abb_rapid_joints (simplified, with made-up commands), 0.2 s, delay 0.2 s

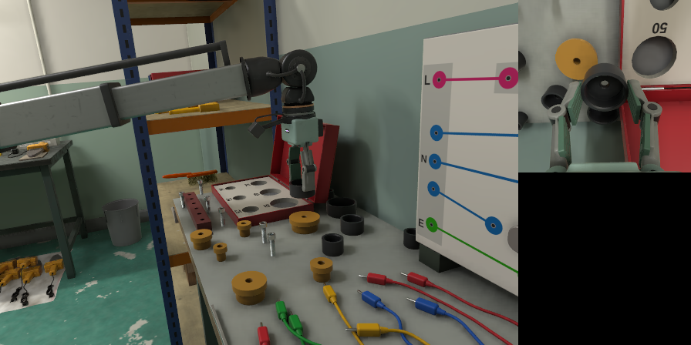R joints 14 96 217 225 0 -96 -14, 919 -219 90, 0 0 -100, 1 100 0, 52. Torso joints 524. Camera 611 -871 310, 30 92 -26, 94 -33 -8
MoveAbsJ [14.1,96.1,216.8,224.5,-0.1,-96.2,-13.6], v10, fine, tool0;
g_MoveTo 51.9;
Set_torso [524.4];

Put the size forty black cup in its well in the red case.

MoveAbsJ [6.3,95.7,201.4,208.9,0.1,-95.8,-5.8], v400, fine, tool0;
g_MoveTo 42.4;
